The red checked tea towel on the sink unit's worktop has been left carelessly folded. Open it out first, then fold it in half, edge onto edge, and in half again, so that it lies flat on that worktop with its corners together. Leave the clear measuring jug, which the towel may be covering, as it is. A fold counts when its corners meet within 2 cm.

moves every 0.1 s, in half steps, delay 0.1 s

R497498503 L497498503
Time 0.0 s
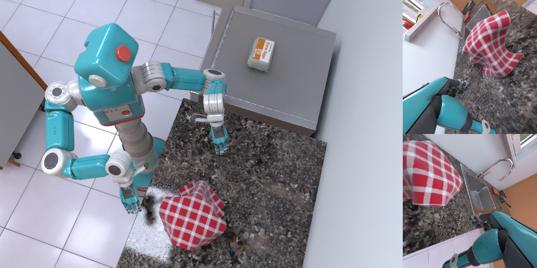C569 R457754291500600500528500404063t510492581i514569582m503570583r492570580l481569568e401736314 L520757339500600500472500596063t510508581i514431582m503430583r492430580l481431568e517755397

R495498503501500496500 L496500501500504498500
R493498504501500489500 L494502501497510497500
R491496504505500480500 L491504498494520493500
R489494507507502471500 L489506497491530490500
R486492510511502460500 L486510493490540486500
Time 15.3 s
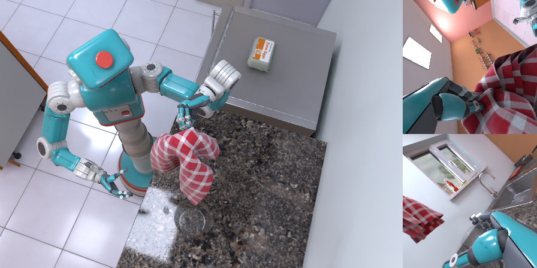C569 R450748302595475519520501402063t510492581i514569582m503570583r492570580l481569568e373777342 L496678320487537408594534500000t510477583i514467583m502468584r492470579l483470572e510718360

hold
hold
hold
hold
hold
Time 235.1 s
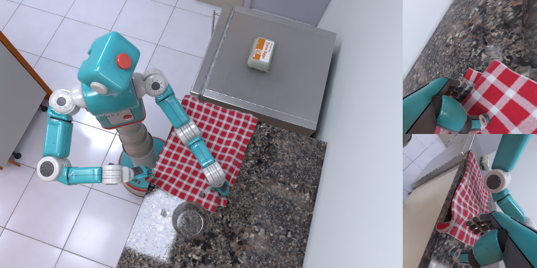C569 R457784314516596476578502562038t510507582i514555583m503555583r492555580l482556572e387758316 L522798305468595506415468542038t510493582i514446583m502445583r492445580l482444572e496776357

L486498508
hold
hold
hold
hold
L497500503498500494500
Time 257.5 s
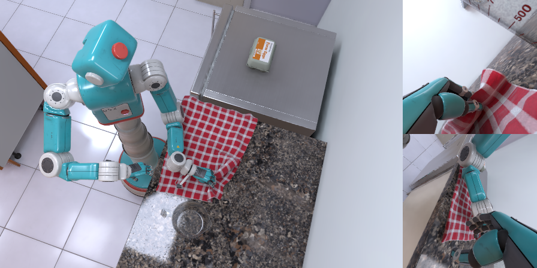C569 R457774314516596476578502562038t510507582i514555583m503555583r492555580l482556572e390755320 L518795310555579472425561525000t510476584i515467583m502468584r491470582l482470573e481784379

L486510508
hold
hold
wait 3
L500498500
hold
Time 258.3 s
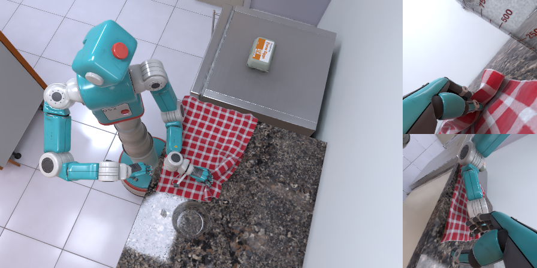C569 R457774314516596476578502562038t510507582i514555583m503555583r492555580l482556572e390755320 L517797311555579472425561525000t510477584i515467583m502468584r491470582l482470573e481784380

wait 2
Lt506459473i495521487m502512492r500500499l499499500
Lt502475488i498506496m500500497r500495500l497492501
Lt500497497i500491500m500487498r500484500l498483501
Lt499512499i500485500m500484499r500484499l500482500
Lt500516498i500485499m501485499r501487499l501486499
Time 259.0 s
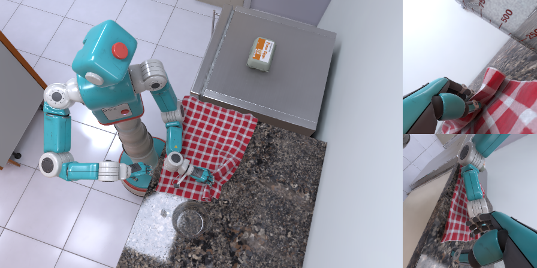C569 R457774314516596476578502562038t510507582i514555583m503555583r492555580l482556572e390755320 L517797311555579472425561525006t510474582i514459583m502458583r491458581l481458575e481784380

Lt500516499r501493499l500492498
Lt500506500i499496500m501497500l500496499
Ll500497499
Li500501500m500501500r500499500
Lt500499500i500501500
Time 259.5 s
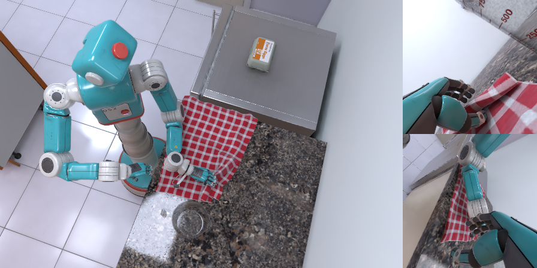C569 R457774314516596476578502562038t510507582i514555583m503555583r492555580l482556572e390755320 L517797311555579472425561525028t510488582i514450583m503450583r492450580l482449572e481784380

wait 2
L495486504503500503500
L491472505504498507500
L487462506504500513500
L490460507506502515500
L498464507513508515500
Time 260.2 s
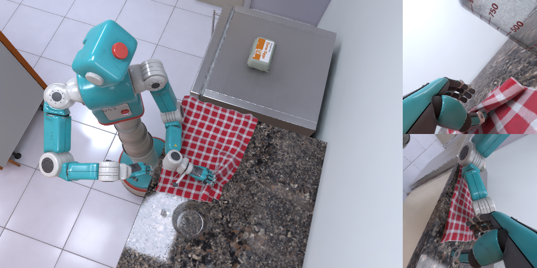C569 R457774314516596476578502562038t510507582i514555583m503555583r492555580l482556572e390755320 L515791312549583474421555527028t510488582i514450583m503450583r492450580l482449572e480784379

L509470504517518516500
L525480499521528517500
L534488496526536518500
L539494497528542517500e561470495
L541494497530542517500
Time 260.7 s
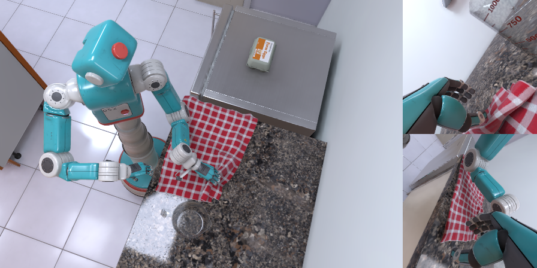C569 R457774314516596476578502562038t510507582i514555583m503555583r492555580l482556572e390755320 L519786312533592481422539549028t510488582i514450583m503450583r492450580l482449572e487781377

L541494497530542517500
L538494495528542517500
L534496496525540516500
L528496496523534514500
L520496498515524510500
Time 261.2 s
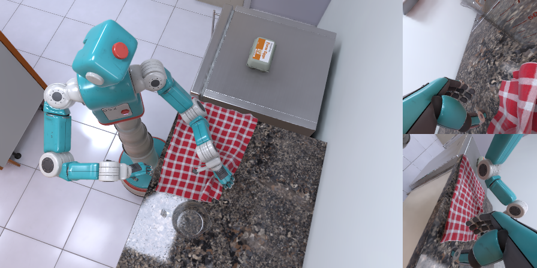C569 R457774314516596476578502562038t510507582i514555583m503555583r492555580l482556572e390755320 L530785310513599498445509583028t510488582i514450583m503450583r492450580l482449572e503770374

L513496501510516507500
L504498501505510503500
L499498502502504501500
hold
hold
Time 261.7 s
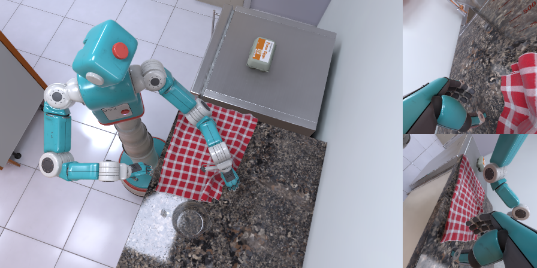C569 R457774314516596476578502562038t510507582i514555583m503555583r492555580l482556572e390755320 L533785310509600504454500589028t510488582i514450583m503450583r492450580l482449572e505767373

hold
hold
hold
L494498502
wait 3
L494502502501506496500
L491504498500514492500
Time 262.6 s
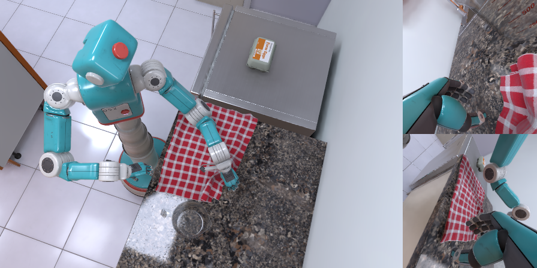C569 R457774314516596476578502562038t510507582i514555583m503555583r492555580l482556572e390755320 L532785310509600504454500589028t510488582i514450583m503450583r492450580l482449572e504768373

L486508496501526487500
L483512492504536484500
L479518491505544480500
L479520491502550479500
L479518491502550479500
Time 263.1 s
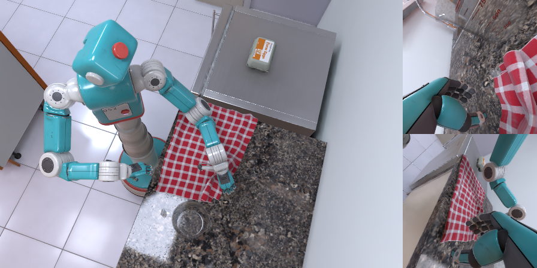C569 R457774314516596476578502562038t510507582i514555583m503555583r492555580l482556572e390755320 L529789308524597501483503598028t510488582i514450583m503450583r492450580l482449572e505768375

L479518493503546480500
L482520495503536482500
L486524496502526487500
L491528498500514494500
L494528502499506498500
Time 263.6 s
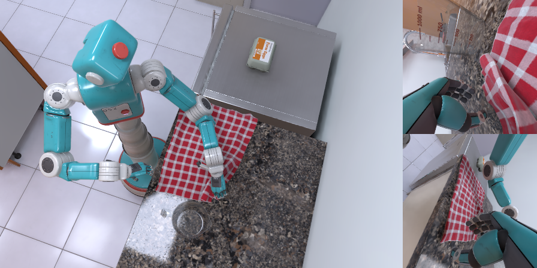C569 R457774314516596476578502562038t510507582i514555583m503555583r492555580l482556572e390755320 L526795305537593494516500599028t510488582i514450583m503450583r492450580l482449572e505769377

L495528504
L495524504
L495514504
L497504503
hold
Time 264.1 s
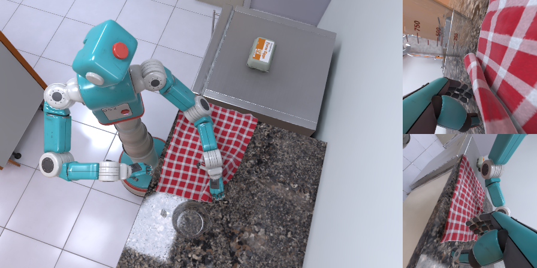C569 R457774314516596476578502562038t510507582i514555583m503555583r492555580l482556572e390755320 L525800306537593493518501598027t510488582i513451583m503450583r492450580l482449572e504770377

hold
Li501500500
L504500501501500498500
L515502496501500496500
L525502493500500494500
L531502491500500492500
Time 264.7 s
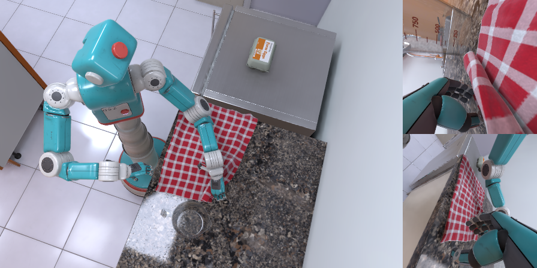C569 R457774314516596476578502562038t510507582i514555583m503555583r492555580l482556572e390755320 L528800304539592492518500598027t510488582i514452582m503450583r492450580l482449572e504769375

L535502490500498492500
L535502490500498492500i501498501
L535502490500500492500
L535502490500500492500
L535502490500498492500i501497501
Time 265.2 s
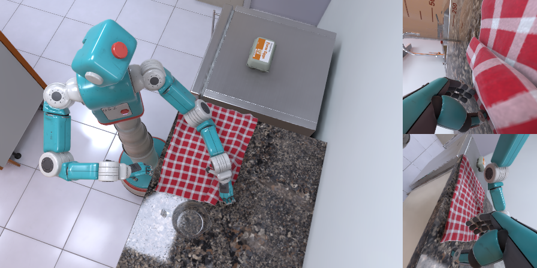C569 R457774314516596476578502562038t510507582i514555583m503555583r492555580l482556572e390755320 L537800301546588491518500598027t510488582i514452583m503450583r492450580l482449572e505766370

L531502491500498492500
L523502493500500494500i501497501
Li501496501
L503502503
hold
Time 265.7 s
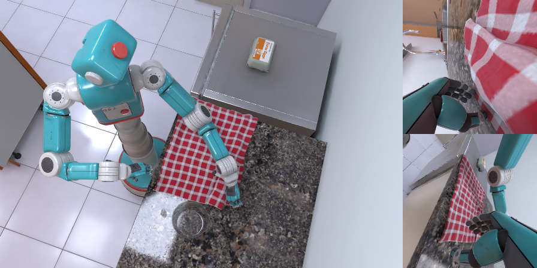C569 R457774314516596476578502562038t510507582i514555583m503555583r492555580l482556572e390755320 L542800299550586491518500598027t510488582i514451583m503450583r492450580l482449572e505763366

hold
L501502504i501496500
L507502502499496498500
L512502499498494494500i500496500
L518500497500494492500
L520500496500492494500
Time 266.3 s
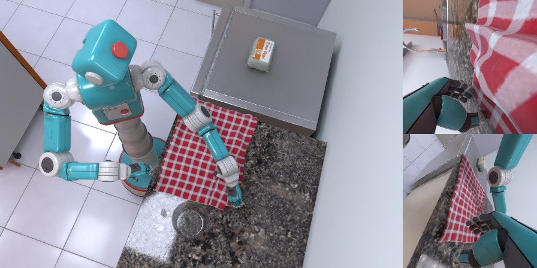C569 R457774314516596476578502562038t510507582i514555583m503555583r492555580l482556572e390755320 L545800298553585492515500599028t510488582i514449583m503450583r492450580l482449572e504762364

L518500499500492494500
L515500500498494494500i501499500
L509500502499496496500i501500500
hold
Li501501501
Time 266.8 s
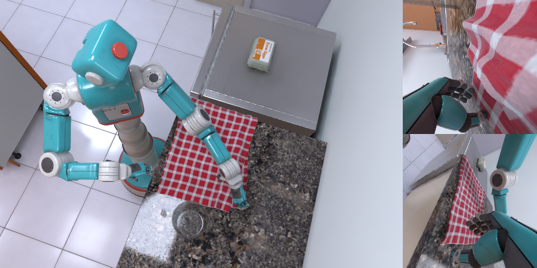C569 R457774314516596476578502562038t510507582i514555583m503555583r492555580l482556572e390755320 L549800297556583493511501599028t510488582i514449583m503450583r492450580l482449572e504760361

hold
hold
L496486507503502503500i500501500
L495474512504504507500
L490460517504506513500
L487450527504508520500
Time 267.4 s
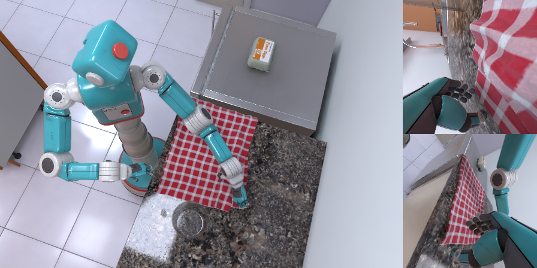C569 R457774314516596476578502562038t510507582i514555583m503555583r492555580l482556572e390755320 L548796299552585494513499599028t510488582i514450583m503450583r492450580l482449572e506760364

L483450534505512526500
L481458537506512529500
L482468532505510526500
L486478525503508518500
L492488515
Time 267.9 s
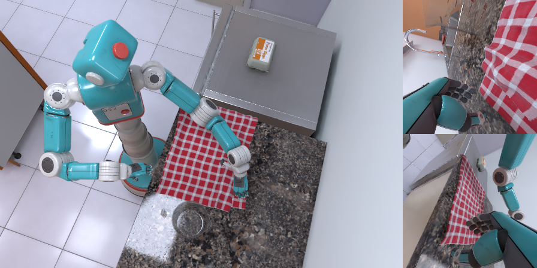C569 R457774314516596476578502562038t510507582i514555583m503555583r492555580l482556572e390755320 L545787306533594494522499598028t510488582i514450583m503450583r492450580l482449572e510758369

hold
hold
L489502497501496496500t500506500i500495500m500494500r500494500l500494500
L479506493503492489500t500517500i500483500m500482500r500484500l500486498
L473508491504490484500t500519499i500483499m500481500r500482500l500485496
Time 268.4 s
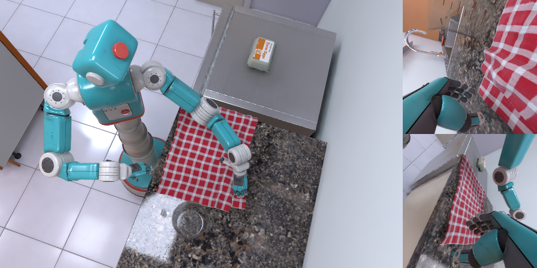C569 R457774314516596476578502562038t510507582i514555583m503555583r492555580l482556572e390755320 L543787306534594496521497598039t510493582i514444584m503444583r492445581l482443572e510759370

L470510490505490482500t500515499r500485499
L469510486505488482500i500495499l500495497
L469512486505488482500i500496499
L470512488505488482500r500499500
L470512488505488482500
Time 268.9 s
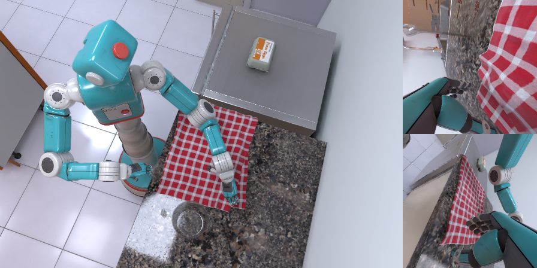C569 R457774314516596476578502562038t510507582i514555583m503555583r492555580l482556572e390755320 L536791302549587504509490599063t510508581i514431582m503431583r492430580l482434569e506763369

L472514489506488484500
L477518492504490486500
L484522496501494489500
L492524500
L494524502
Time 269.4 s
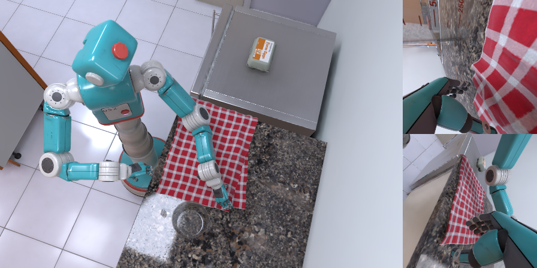C569 R457774314516596476578502562038t510507582i514555583m503555583r492555580l482556572e390755320 L532796300557581510501487599063t510508581i514430582m503431583r492430580l482433569e502766366

L497520503502500499500
L497512503
L497502503500500500500
L497498503
hold
hold
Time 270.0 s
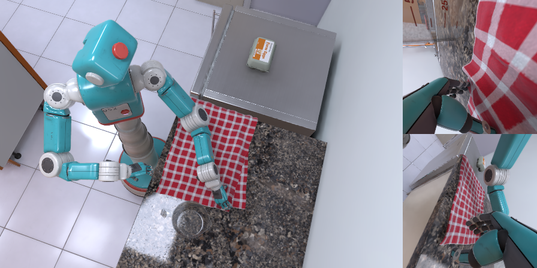C569 R457774314516596476578502562038t510507582i514555583m503555583r492555580l482556572e390755320 L532799300557581511501486599063t510508581i514430582m503431583r492430580l482433569e502766366

L497500503
L497504503
hold
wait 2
L498500501
L499502502i502500500
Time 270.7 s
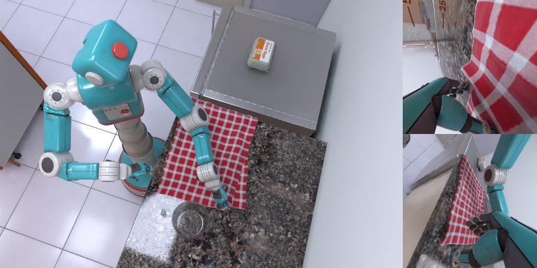C569 R457774314516596476578502562038t510507582i514555583m503555583r492555580l482556572e390755320 L532800300557581511501487599063t510508581i513430582m503431583r492430580l482433569e501767366

L499502502
Li503500500
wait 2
Li504499500
L509502504
L517502501499498498500
L525502501499496498500i504499500
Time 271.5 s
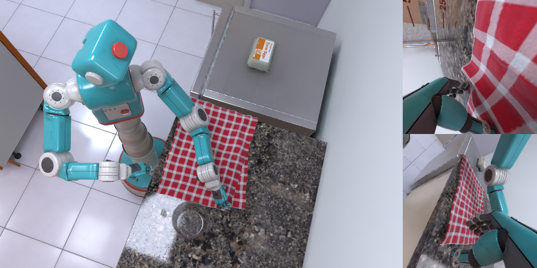C569 R457774314516596476578502562038t510507582i514555583m503555583r492555580l482556572e390755320 L533800299557581510501487599063t510508581i514430582m503431583r492430580l482433568e501766365

L527502501i503501500
L527502501502496499500
L528502502501496498500
L528502502501496498500i502504502
L528502502501496498500
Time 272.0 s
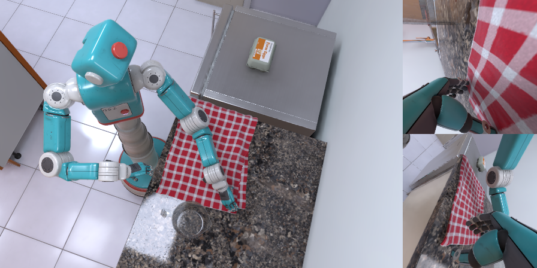C569 R457774314516596476578502562038t510507582i514555583m503555583r492555580l482556572e390755320 L540800298558581511498488599063t510508581i515427581m503431583r492430580l482433568e502763362

L525502501i502505502
L523502502502498499500i502505502
L514502504502498499500i502505502
Li502505502
hold
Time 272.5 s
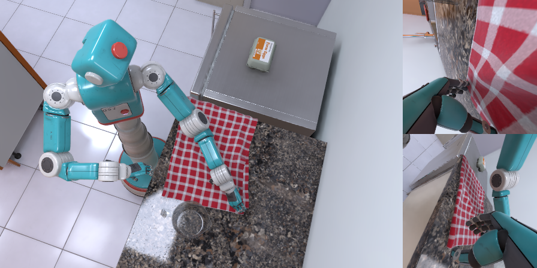C569 R457774314516596476578502562038t510507582i514555583m503555583r492555580l482556572e390755320 L545800298558580512496489599063t510508581i514430582m503431583r492430580l482432568e502760359

hold
L498486509501500502500i502505502
L499472513497502505500
L502456522494504510500i500502501
L504446534493506512500i498498499
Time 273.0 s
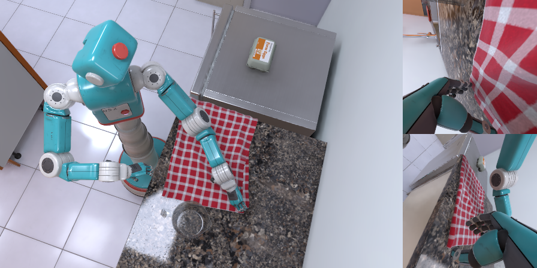C569 R457774314516596476578502562038t510507582i514555583m503555583r492555580l482556572e390755320 L546795299555583509498490600063t510508581i516434583m503431583r492430580l482432568e505760363

L511452559494508514500i498496499
L521466581494512516500
L527474596495514518500
L530476599495516518500
L529480602497516518500
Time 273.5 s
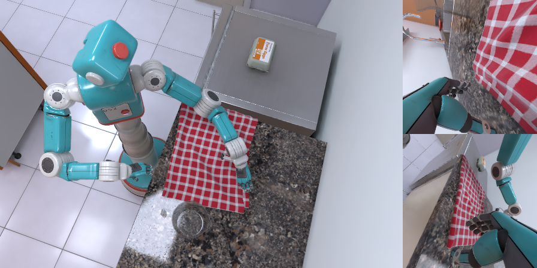C569 R457774314516596476578502562038t510507582i514555583m503555583r492555580l482556572e390755320 L552787319543590500510496599063t510508581i514431582m503431583r492430580l482432568e514759383

L529486602499516517500
L527492602501518516500
L527496601502518516500
L522498593502516514500
L519500582501514512500
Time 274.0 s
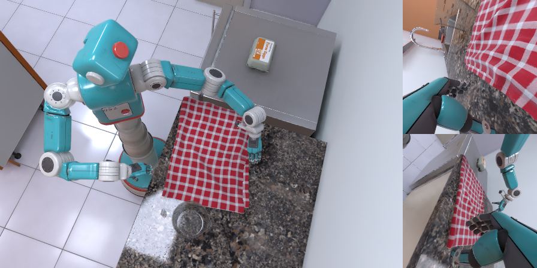C569 R457774314516596476578502562038t510507582i514555583m503555583r492555580l482556572e390755320 L559785344529596494525498597063t510508581i514431582m503431583r492430580l482432568e517753398

L511500561502512508500
L506500542502508506500
L502500522
hold
L495498504
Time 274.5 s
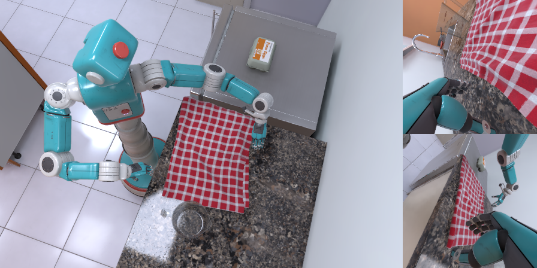C569 R457774314516596476578502562038t510507582i514555583m503555583r492555580l482556572e390755320 L562786354524597493531499595063t510508581i514431582m503431583r492430580l482432568e517751400

hold
hold
L496504516
L499510532502498499500
L501518556502494499500
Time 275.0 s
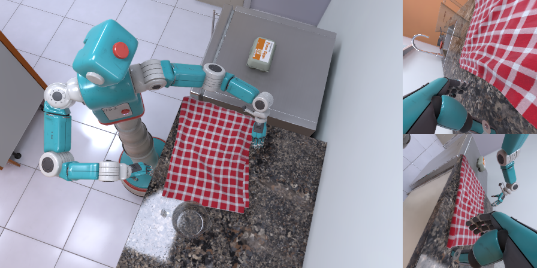C569 R457774314516596476578502562038t510507582i514555583m503555583r492555580l482556572e390755320 L562786355524597494531499595063t510508581i514431582m503431583r492430580l482432568e517751400

L504524572501492498500
L506528579503492497500
L504530574503492497500
L503532553501494498500
L499532532
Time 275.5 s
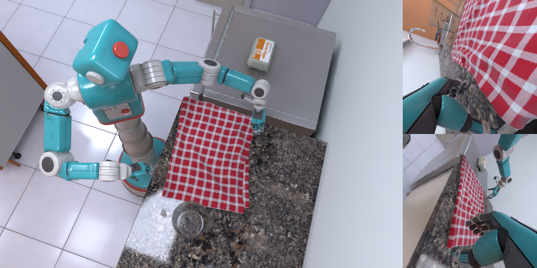C569 R457774314516596476578502562038t510507582i514555583m503555583r492555580l482556572e390755320 L564795374526597497524496597063t510508581i514431582m503431583r492430580l482432568e513755408

L498530513500498500500
L497526505
L496516501
hold
hold
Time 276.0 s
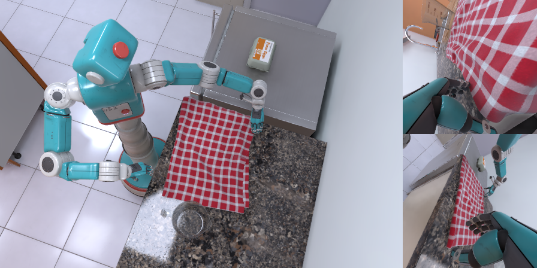C569 R457774314516596476578502562038t510507582i514555583m503555583r492555580l482556572e390755320 L564800375526597497523496597063t510508581i514431582m503431583r492430580l482432568e512757407

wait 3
L496500501
L496504501i500499500
hold
hold
L497500503501500498500i501500500
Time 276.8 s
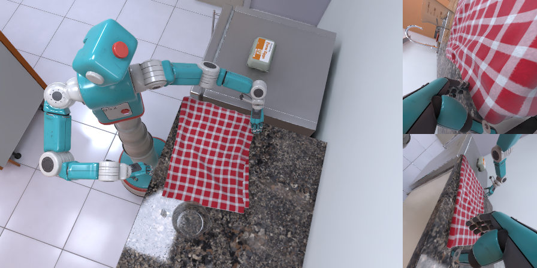C569 R457774314516596476578502562038t510507582i514555583m503555583r492555580l482556572e390755320 L564801375526597497523497597063t510508581i513430582m503431583r492430580l482432568e513757406

hold
Li502501501
hold
L495500505i502502501
L496502514
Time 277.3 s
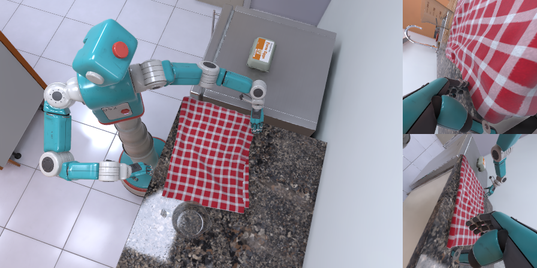C569 R457774314516596476578502562038t510507582i514555583m503555583r492555580l482556572e390755320 L564801376527596497523496597063t510508581i513429582m503431583r492430580l482432568e512757407

L494502523i502502501
L494500529
L494500531501500502500i501504502
L494500529i501505502
L495500526
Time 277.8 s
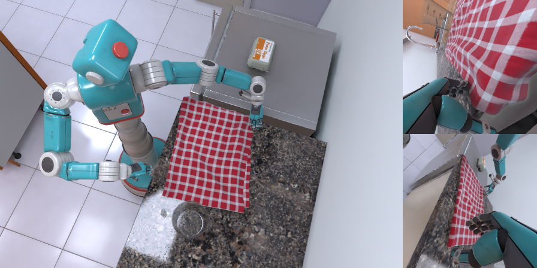C569 R457774314516596476578502562038t510507582i514555583m503555583r492555580l482556572e390755320 L564801381526597497523497597063t510508581i514428581m503431583r492430580l482432568e511757409

L495502526i501506502
L493502521
L495500512i501506502
hold
Li501506502
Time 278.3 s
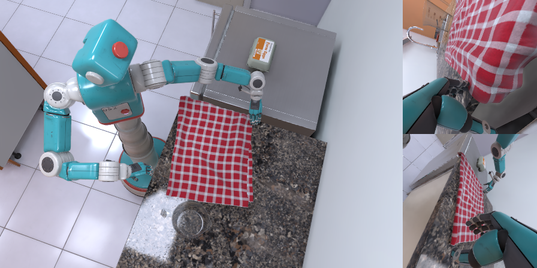C569 R457774314516596476578502562038t510507582i514555583m503555583r492555580l482556572e390755320 L563801385525597497523497597063t510508581i514429582m503431583r492430580l482432568e511757410

hold
Li501506502
L496498501500500500500
L499490502i501506502
L499482502502500499500
L497478488501498498500
L494476471499494498500i499497499
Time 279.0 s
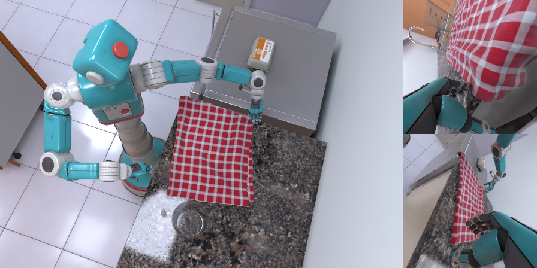C569 R457774314516596476578502562038t510507582i514555583m503555583r492555580l482556572e390755320 L564799385525597497523497597063t510508581i515435584m503431583r492430580l482432568e511756412

L489484455498492501500i499495499
L488494449498490501500
L489500445498490501500i500497499
L489502445498490499500
L489502447498490499500
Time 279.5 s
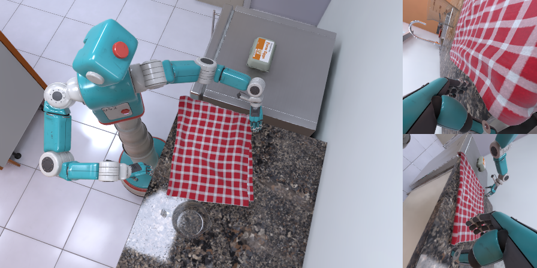C569 R457774314516596476578502562038t510507582i514555583m503555583r492555580l482556572e390755320 L562797373525597498515498599063t510508581i514431582m503431583r492430580l482432568e510759410

L489502447496490501500
L489500455496490501500
L490500465498492501500
L493500481
L496498493
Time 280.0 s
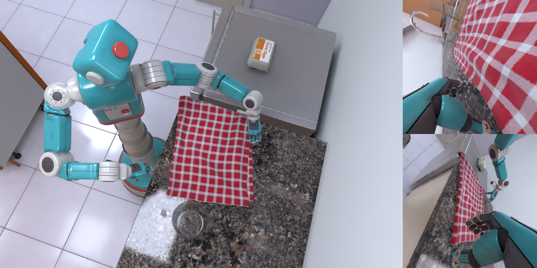C569 R457774314516596476578502562038t510507582i514555583m503555583r492555580l482556572e390755320 L560798361525597499507500600063t510508581i514431582m503431583r492430580l482432568e510760407

hold
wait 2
Lt500501500i500498500m500499500
Lt500506498i500492497m500495498r500498499l500498499
Lt499512493i500487492m500489494r500492496l499495497
Lt500514490i500485490m500485490r500487492l499491493
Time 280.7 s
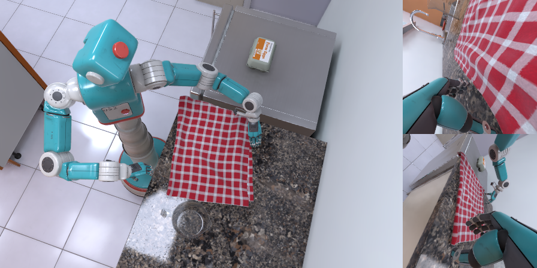C569 R457774314516596476578502562038t510507582i514555583m503555583r492555580l482556572e390755320 L560797360525597499507500600063t510511580i514428581m503428582r492429580l482432568e511760407

Lt500512491i500487490r500486490l498488489
Lt500507494i500492493m500491493
Lt500503497i500495495r500494495
Li500497496l500497496
Li500498497
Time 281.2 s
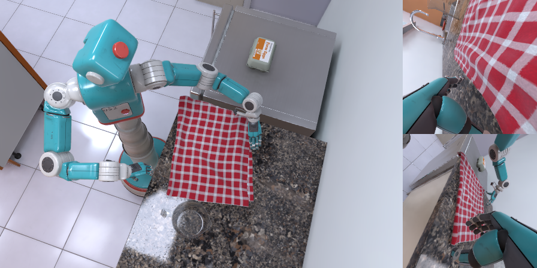C569 R457774314516596476578502562038t510507582i514555583m503555583r492555580l482556572e390755320 L560797360525597499507500600063t510525570i514414573m503412571r492413569l480420558e511760407

Li500498497l500498497
Li500498497
Li500498497
Li500498497l499498497
Li500498497
Li500498497l499498497
Li500499497
hold
Ll499498497
hold
